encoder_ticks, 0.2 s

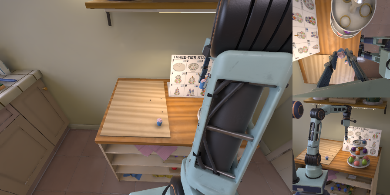R joints 7 14 -27 87 7 80 49, 436 -226 289, 1 1 -100, -99 -10 -1, 32. Torso joints 327. Base. Camera 2 122 620, 73 -11 -67, -15 -99 0
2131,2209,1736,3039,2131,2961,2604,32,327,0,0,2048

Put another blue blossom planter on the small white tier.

2186,2237,1708,2963,2145,3017,2594,28,327,0,0,2048
